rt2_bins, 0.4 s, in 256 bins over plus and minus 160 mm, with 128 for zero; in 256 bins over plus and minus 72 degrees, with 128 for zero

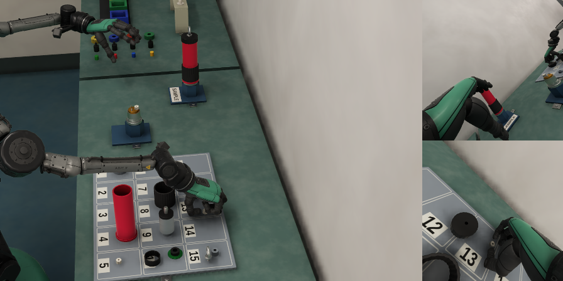R 545 -479 -1, 0 0 -100, 97 -24 0, 11, tips 17 28 106, 18 66 108, 6 43 74, -10 41 66, -21 39 60. L 620 165 154, 39 -60 -70, -39 59 -71, 96, tips 15 12 123, 21 -106 124, 4 -106 125, -12 -107 122, -28 -104 102. Base. Camera -124 -1665 1184, 41 71 -58, 86 -50 0

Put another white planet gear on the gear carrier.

0 128 128 128 128 128 128 248 128 132 128 129 121 128 128 128 128 128 128 128 128 128 128 128 128 128 128 128 128 0 128 128 128 128 128 128 128 128 128 128 128 128 128 128 128 128 128 128
